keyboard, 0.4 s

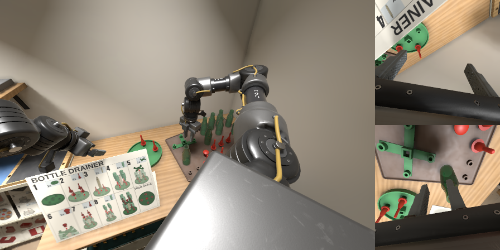R 7 531 498, -7 100 -6, 74 1 -68, 34. L -387 395 333, -15 82 55, -83 -40 38, 110. Base. Head -55 41. Camera 709, 0 66 75, 100 0 0

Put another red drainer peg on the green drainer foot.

R> d90 f10 s26 i2 l2
